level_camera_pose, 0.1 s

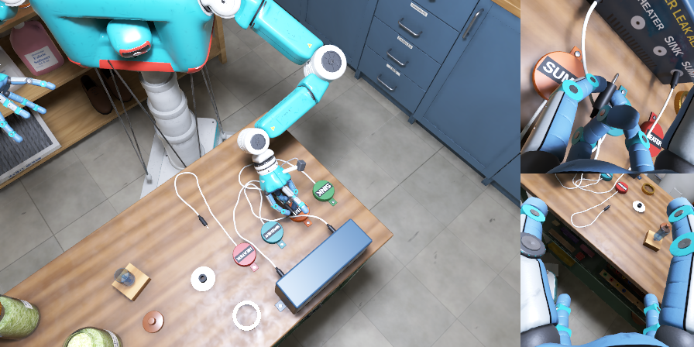R -540 757 541, 79 54 -30, -55 39 -74, 126, tips 0 -73 123, 72 0 123, 0 72 123, -72 0 123. L 69 1009 396, 46 64 -62, 41 -77 -49, 66, tips 0 97 106, 10 0 124, 0 17 79, -11 0 125. Base. Camera 1086, -1 90 45, 100 1 0
R365689385579554470445539426126t500500500i500500500m500500500r500500500 L517752349546564438541423451066t500500500i500500500m500500500r500500500 B500500500

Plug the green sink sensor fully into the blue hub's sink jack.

L513753339545565439541424449066t500501500i486500493r514500493
